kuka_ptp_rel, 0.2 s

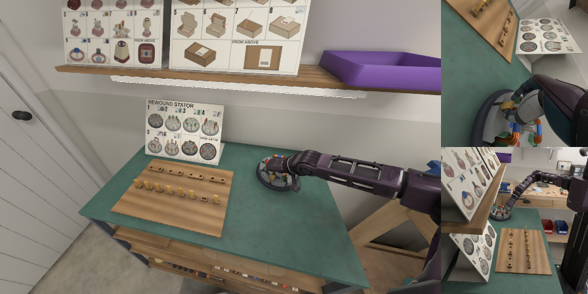R joints 90 71 -109 107 65 -33 -3, 510 -284 931, 23 -23 -94, 70 71 0, 13, tips 13 22 104, 13 57 105, 6 37 58, -8 35 52, -18 34 47. Torso joints 688. Base. Head -7 39. Camera 135 -14 1420, 77 -10 -63, -13 -99 0

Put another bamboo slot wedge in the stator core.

PTP_REL {A1 1.47, A2 0.61, A3 0.77, A4 1.11, A5 1.55, A6 -1.96, A7 -0.79}
GRIP(12.7)
SET_middle({middle_x -1.0, middle_y -0.1, middle_z 3.4})
SET_ring({ring_x 0.0, ring_y -0.1, ring_z 1.6})
